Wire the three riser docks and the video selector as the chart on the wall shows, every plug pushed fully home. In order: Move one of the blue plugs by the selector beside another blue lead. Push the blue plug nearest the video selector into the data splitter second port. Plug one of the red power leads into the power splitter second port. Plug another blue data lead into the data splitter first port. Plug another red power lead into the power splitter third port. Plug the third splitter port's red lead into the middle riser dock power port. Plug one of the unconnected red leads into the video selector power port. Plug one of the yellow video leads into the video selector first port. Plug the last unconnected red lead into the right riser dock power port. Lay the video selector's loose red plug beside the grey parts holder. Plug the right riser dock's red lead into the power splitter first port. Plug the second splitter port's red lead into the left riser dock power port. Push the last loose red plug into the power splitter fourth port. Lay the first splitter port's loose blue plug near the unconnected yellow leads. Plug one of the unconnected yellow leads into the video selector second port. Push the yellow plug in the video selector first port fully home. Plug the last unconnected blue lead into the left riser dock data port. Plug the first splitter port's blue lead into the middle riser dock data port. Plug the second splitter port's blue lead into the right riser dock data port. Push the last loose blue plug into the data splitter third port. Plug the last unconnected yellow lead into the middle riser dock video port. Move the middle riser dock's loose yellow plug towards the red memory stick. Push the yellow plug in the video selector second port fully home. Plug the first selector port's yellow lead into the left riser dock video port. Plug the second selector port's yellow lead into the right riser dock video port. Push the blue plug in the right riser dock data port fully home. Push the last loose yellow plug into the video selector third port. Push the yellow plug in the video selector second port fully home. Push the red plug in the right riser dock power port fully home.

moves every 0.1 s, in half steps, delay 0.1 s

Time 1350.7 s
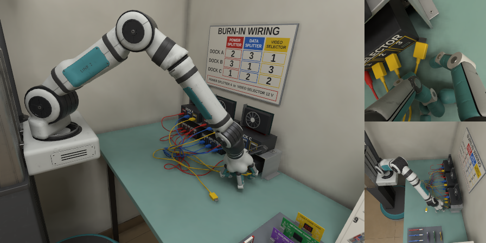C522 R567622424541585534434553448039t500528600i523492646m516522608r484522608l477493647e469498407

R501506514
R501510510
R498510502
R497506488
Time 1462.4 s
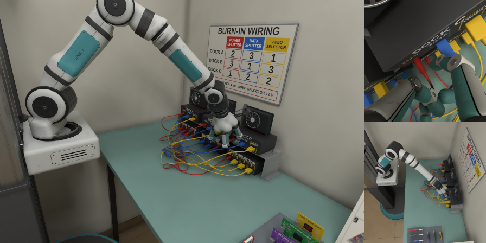C522 R557598450540588527428548450039t500528600i522495646m516522608r484522608l478495646e452482420

Rl501499500
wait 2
R496488496
R492480495
R489474493
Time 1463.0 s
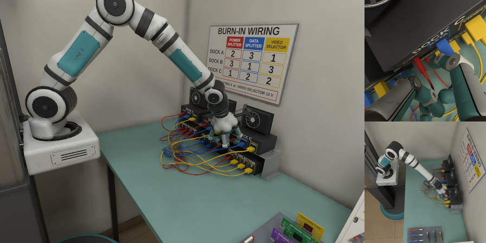C522 R557597450540587527428548451039t500528599i522493647m516522608r484522608l479494646e450480420

R487472491
R483468485
R482470481
R489480485
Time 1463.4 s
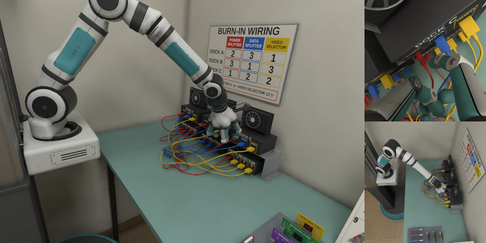C522 R554591448540587527428549450039t500528600i522493647m516522608r484522608l479494646e445477418

hold
R498498500
hold
hold
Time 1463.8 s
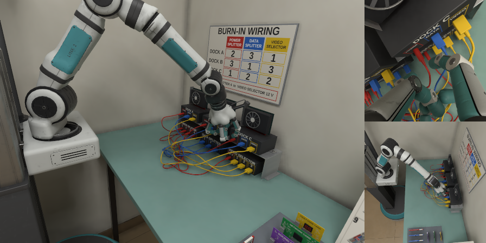C522 R553589447540588527428548450039t500528599i522493647m516522608r484522608l479494646e444477418

hold
R487498515502496500500
R473498534502490500500
R458498553500484498500
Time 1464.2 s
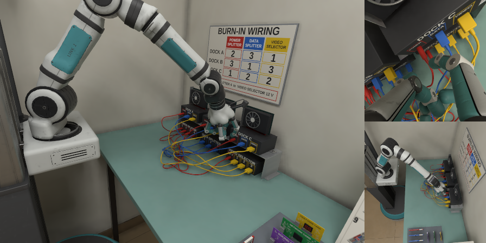C522 R550589451539587529430549448039t500528600i522493647m516522608r484522608l479494646e443476419

R449498566502480498500
R447496570502480498500
R447496568502480498500
R451496564504482498500
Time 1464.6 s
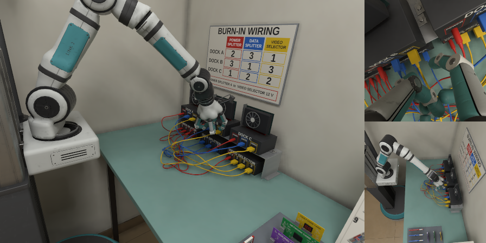C522 R539589466536586535439550439039t500528599i522493647m516522608r484522608l479494646e438473422

R456498556504484500500
R467498543502488500500
R478498528502490500500
R489498513
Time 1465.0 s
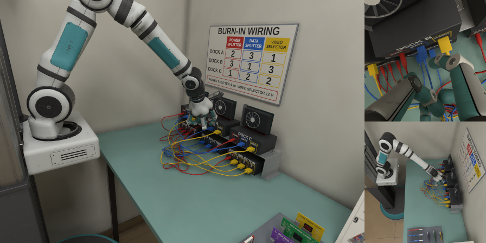C522 R532589476533586540446552434039t500528600i521493647m516522608r484522608l479494646e435472424

hold
hold
hold
hold
R487498513500498500500
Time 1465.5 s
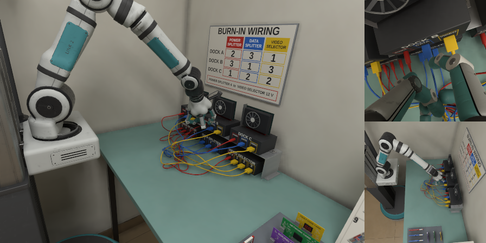C522 R531589477533585540446552434039t500528599i521493647m516522608r484522608l479494646e435473424

R472498532500494500500
R460498551500490500500
R453498562500488500500
R449498566500488500500
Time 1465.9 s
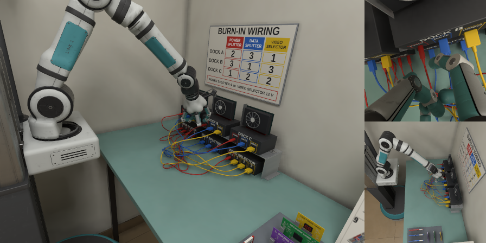C522 R524589487530586542450552430039t500528600i521493647m516522608r484522608l479494646e432472427

R447498566500488500500
R447498566500486500500
R449498564500486500500
R455498560502488500500
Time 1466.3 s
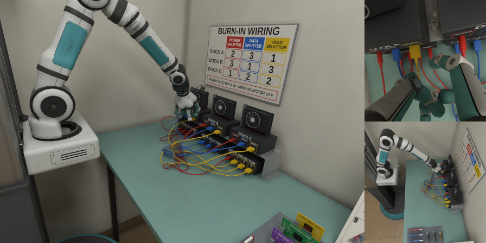C522 R512589503526586544457551425039t500528599i521493647m516522608r484522608l479494646e429471431

R460498553502490500500
R469498539500492500500
R478496524
R489496511502498502500
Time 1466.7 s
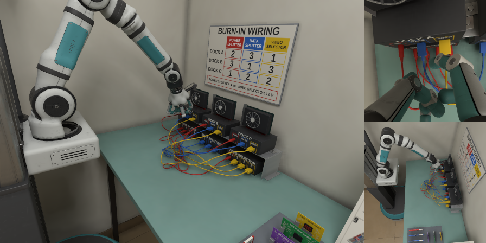C522 R505589512524586545462551423039t500528600i521493647m516522608r484522608l479494646e428472434

hold
hold
hold
hold
hold
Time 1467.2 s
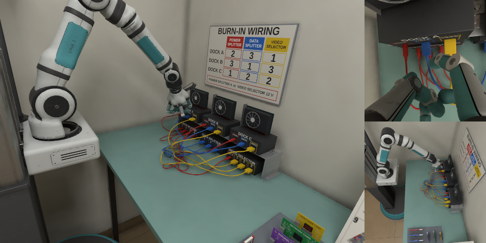C522 R505589513523586546462552423039t500528599i521493647m516522608r484522608l479494646e428472434

R502498496
hold
hold
hold
R487496485502502498500
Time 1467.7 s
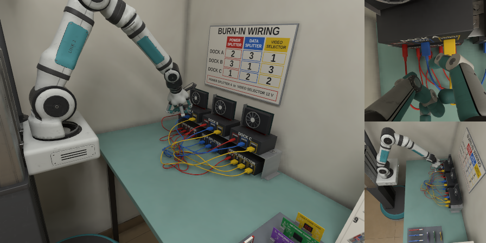C522 R505589513523586546462552423039t500528600i521493647m516522608r484522608l479494646e428472434

R474494472506504496500
R461490459508504495500
R454490451510506495500
R456490453510506495500
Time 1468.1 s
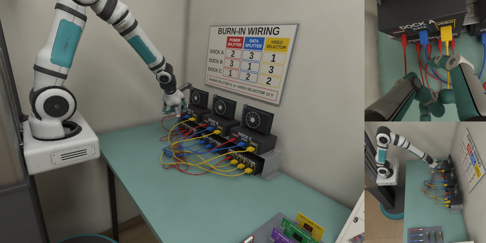C522 R497587505528582550461557428039t500528599i521493647m516522608r484522608l479494646e420468427

R461492459508504497500
R471496468506504498500
R480498476504504498500
R489498487
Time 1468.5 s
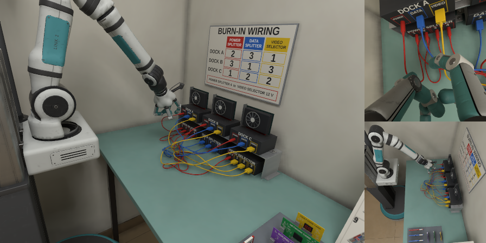C522 R491586498531579553460561432039t500528600i521493647m516522608r484522608l479494646e413466422

hold
hold
hold
hold
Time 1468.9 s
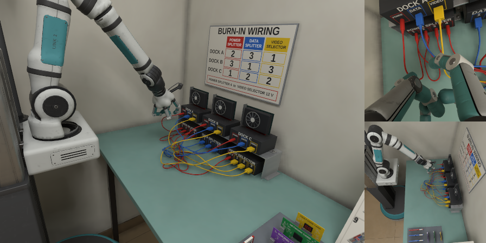C522 R490586498531579553460561432039t500528599i521493647m516522608r484522608l479494646e412465421

hold
R511488481500498500500
R523478462498496502500
R534466443496494502500
R541460431496492502500
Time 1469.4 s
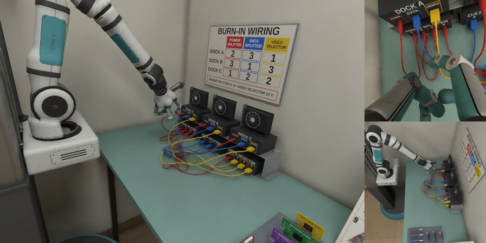C522 R494583493530580552461560430039t500528600i521493647m516522608r484522608l479494646e411465418

R544458426494492502500
R544458426492492503500
R544456426494492502500
R544456426494492502500
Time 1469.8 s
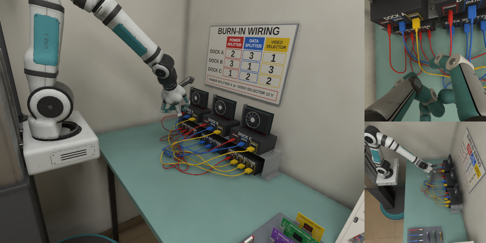C522 R503574477525582551465557426039t500528600i521493647m516522608r484522608l479494646e409465415

R544458426492492503500
R544458428492492503500
R541460435494492502500
R536466443496494502500
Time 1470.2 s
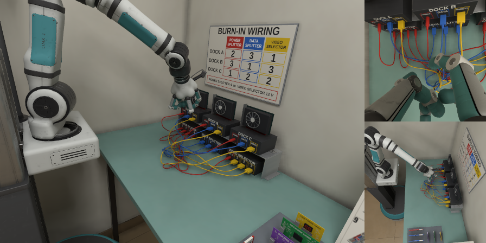C522 R512565461520585549468553421039t500528599i521493647m516522608r484522608l479494646e411465414

R527474456496496502500
R518482469
R509492485498498500500
R502496496
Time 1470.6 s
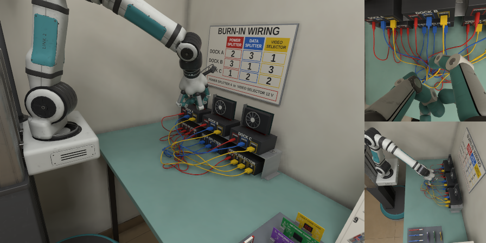C522 R518560452518586547470550419039t500528600i521493647m516522608r484522608l479494646e414465413

hold
hold
hold
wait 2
R498500500
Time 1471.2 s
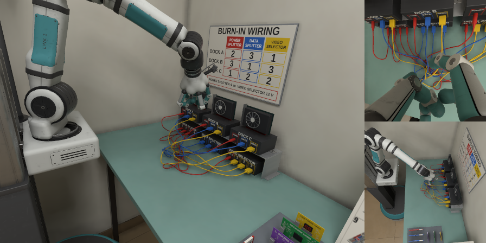C522 R518560452517587547470550419039t500528599i521493647m516522608r484522608l479494646e414465413

hold
hold
hold
Rt500497506i503499501m500501504r500501504l497498502
Rt500479530i518494505m506508521r494508521l482493506
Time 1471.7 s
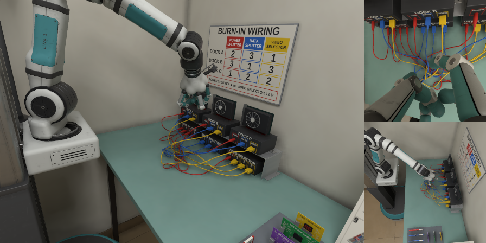C522 R517560453517587547470550419039t500528601i522493647m516522609r484522609l478493647e414465413

Rt500437551i532490506m520527537r480527537l464488507
Rt500403540i552483500m529540532r471540532l448483500
Rt500413516i540487498m530541515r470541515l460487497
Rt500445497i533489493l470490493
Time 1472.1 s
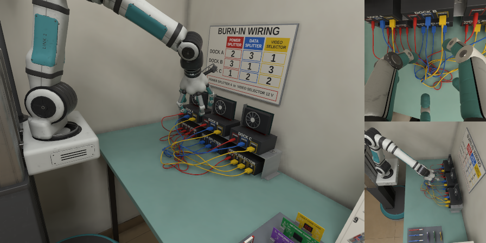C522 R518560453517587547470550419127t500436653i569478651m544561648r456561648l430477652e414465413

Rt500475494l484495495
Rt500489496i509497497m503504499r497504499
Rt500495498
Rt500497499
